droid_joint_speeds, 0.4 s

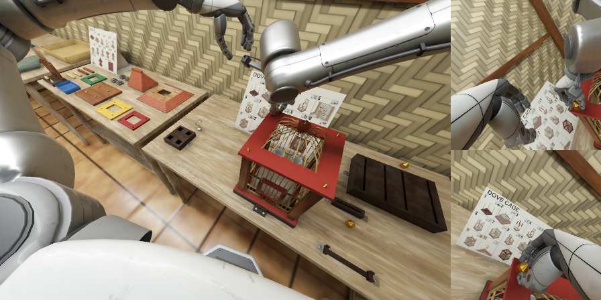R joints 116 39 -99 118 80 -85 130, 598 -6 277, 0 0 -100, 89 -47 0, 16, tips 16 32 134, 27 65 135, 7 64 135, -11 47 60. L joints 96 79 -70 118 98 -40 18, 634 150 431, 22 -26 -94, -60 72 -34, 42, tips 14 -22 134, 25 -80 135, 7 -80 135, -11 -80 131. Torso joints 670. Base. Camera 129 26 584, 61 20 -77, 31 -95 0

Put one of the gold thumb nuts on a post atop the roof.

[-0.01, 0.03, 0.01, 0.04, -0.05, 0.05, -0.08, 0.82, 0.005, -0.058, 0.018, 0.009, 0.033, 0.011, 0.000, 0.023, 0.010, 0.000, 0.000, 0.000, 0.00, 0.00, 0.00, 0.00, 0.00, 0.00, 0.00, 0.60, 0.000, 0.000, 0.000, 0.000, 0.000, 0.000, 0.000, 0.000, 0.000, 0.000, 0.000, 0.000, 0.000, 0.000, 0.000, 0.000]
